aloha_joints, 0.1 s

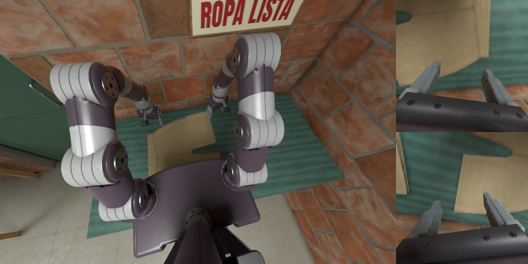R joints 5 24 17 108 0 31 -24, 421 -223 1026, -1 0 -100, -32 95 0, 79. L joints -9 26 20 101 0 33 -10, 440 128 1020, 0 0 -100, 33 94 0, 79. Torso joints 797. Base. Camera 4 -16 1653, 45 -11 -89, -24 -97 0
[-0.160, 0.446, 0.342, 1.770, -0.002, 0.584, -0.174, 0.84, 0.092, 0.411, 0.299, 1.888, -0.008, 0.547, -0.410, 0.84, 0.797, 0.000, 0.000, 0.000]

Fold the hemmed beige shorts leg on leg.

[-0.119, 0.511, 0.349, 1.721, -0.003, 0.562, -0.354, 0.79, 0.079, 0.516, 0.291, 1.782, 0.006, 0.548, -0.540, 0.79, 0.797, 0.000, 0.000, 0.000]
